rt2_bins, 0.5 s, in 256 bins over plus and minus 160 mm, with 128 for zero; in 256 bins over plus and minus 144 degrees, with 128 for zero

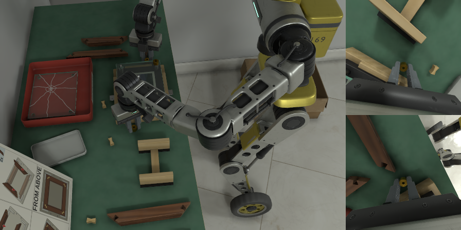R 458 -112 875, 0 0 -100, -95 32 0, 19. L 508 205 877, 0 0 -100, 90 44 0, 19. Base. Camera 424 892 1834, -4 -61 -80, -100 6 0

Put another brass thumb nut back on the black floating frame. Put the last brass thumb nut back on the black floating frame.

0 145 132 174 128 128 155 255 110 129 171 128 128 159 255 128 128 128
